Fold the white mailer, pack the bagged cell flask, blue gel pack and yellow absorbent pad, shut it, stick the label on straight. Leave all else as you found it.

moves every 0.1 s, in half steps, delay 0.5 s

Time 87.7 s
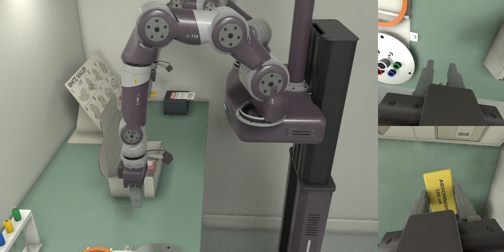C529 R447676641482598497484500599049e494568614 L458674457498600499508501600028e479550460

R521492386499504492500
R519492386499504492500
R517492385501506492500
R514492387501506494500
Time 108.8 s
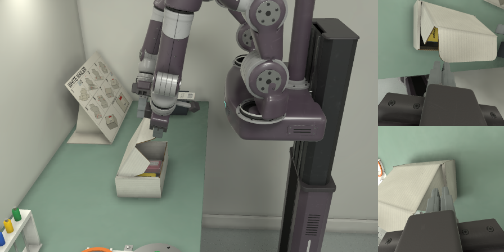C529 R449661556487588454501546589004e489548576 L472640496485590542512460591005e505523471

R498510398 L543570495
R513512435 L545576495e492564511
R524512476 L539574496
R527514498e501500496 L527548498
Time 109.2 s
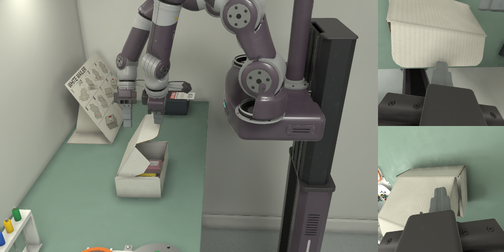C529 R440664542498591458506542590000e482554565 L472643516497594533507467594000e499524486

R522516500e494502497
R518518499
R516516499
hold
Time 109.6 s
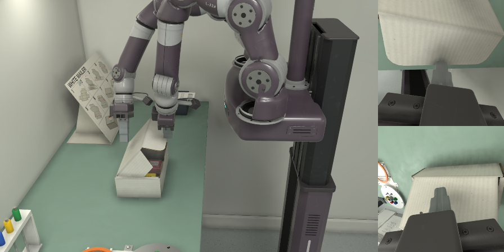C529 R441667522497591458506542591000e482557553 L479657516497594534507466594000e497536489

hold
hold
R506504499 L491518503501498504500
L483538503500498510500
